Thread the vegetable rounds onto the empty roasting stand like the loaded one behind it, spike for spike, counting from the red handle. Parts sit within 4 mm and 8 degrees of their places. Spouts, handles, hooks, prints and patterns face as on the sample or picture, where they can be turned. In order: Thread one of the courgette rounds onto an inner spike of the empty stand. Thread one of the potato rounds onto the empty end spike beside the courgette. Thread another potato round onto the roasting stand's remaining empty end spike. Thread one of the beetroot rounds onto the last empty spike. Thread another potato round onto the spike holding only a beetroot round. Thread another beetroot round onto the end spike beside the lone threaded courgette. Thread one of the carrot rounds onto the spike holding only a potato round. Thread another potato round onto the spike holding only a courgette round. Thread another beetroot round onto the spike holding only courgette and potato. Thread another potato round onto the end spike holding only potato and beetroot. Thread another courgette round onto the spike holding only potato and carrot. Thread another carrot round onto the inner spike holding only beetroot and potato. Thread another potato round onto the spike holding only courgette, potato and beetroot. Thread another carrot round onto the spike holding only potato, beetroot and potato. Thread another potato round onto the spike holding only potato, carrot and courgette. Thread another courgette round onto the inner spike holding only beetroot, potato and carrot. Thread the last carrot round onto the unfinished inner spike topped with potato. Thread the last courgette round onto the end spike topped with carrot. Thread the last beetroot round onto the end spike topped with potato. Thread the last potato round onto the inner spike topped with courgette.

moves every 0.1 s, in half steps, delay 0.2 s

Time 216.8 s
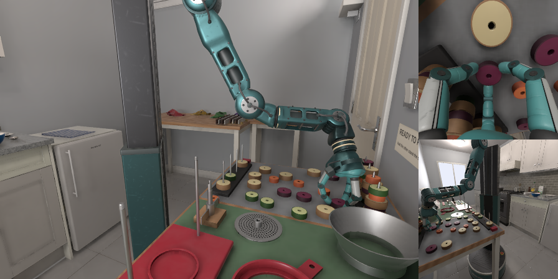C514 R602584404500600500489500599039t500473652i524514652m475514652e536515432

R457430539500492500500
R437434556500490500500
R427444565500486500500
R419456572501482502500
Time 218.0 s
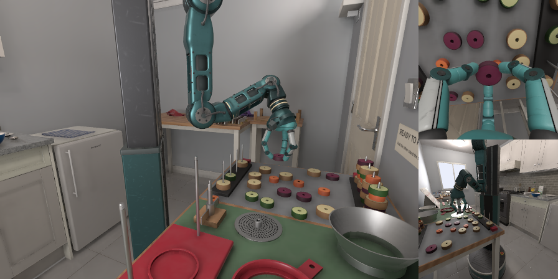C514 R561559441500600500451501587039t500473652i524514652m475514652e493523435

R433486560501462502500
R442488555501460502500i474486486m528483484
R446490551501460502500t500523490i477487487
R449492549501460502500
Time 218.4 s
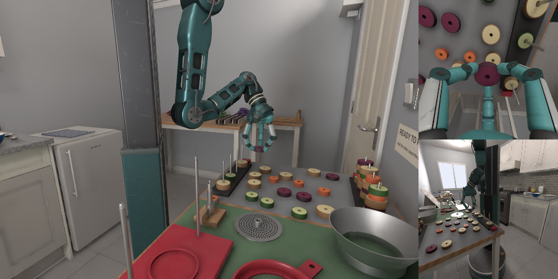C514 R547556453500600499429501571038t500472652i521512651m474515652e486522427

R450494546501460502500
R453496543501460502500i478488488m529482483
R457498539501462502500i479488488m528481483
R466506531501470502500m528481483
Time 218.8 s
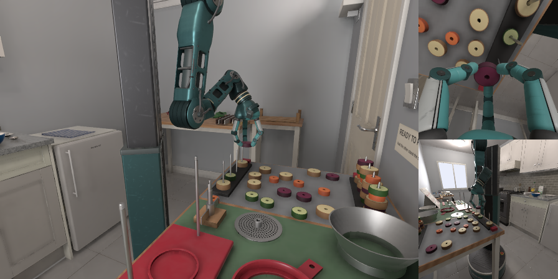C514 R537554462500600499412500548038t500472652i521512651m474515652e488521419

R477514522501480502500m528481483
R488512510501490502500m528481483
Rm528480484
R500500500m528480484
